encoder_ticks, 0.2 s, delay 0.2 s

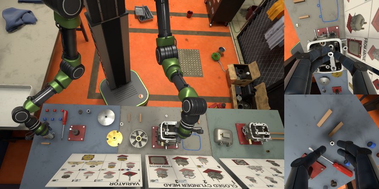R joints 67 11 82 40 -90 95, 324 -618 50, 0 0 -100, -94 -33 0, 25, tips 0 -22 145, 12 20 147, -12 20 147. L joints -15 39 73 18 -76 153, 709 14 249, 0 1 -100, 72 -69 -1, 6, tips 0 12 145, 12 -12 146, -12 -10 147. Torso joints 712. Base. Camera 740 -253 1080, -34 23 -91, 48 88 4
2815,2176,2981,2504,1021,3125,25,0,-22,145,12,20,147,-12,20,147,1873,2488,2875,2251,1186,3784,6,0,12,145,12,-12,146,-12,-10,147,712,0,0,2048

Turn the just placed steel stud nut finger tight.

2815,2176,2980,2504,1022,3125,26,0,-22,146,12,21,147,-12,21,147,1909,2595,2679,2499,955,3225,1,0,13,145,12,-5,147,-12,-7,147,712,0,0,2048
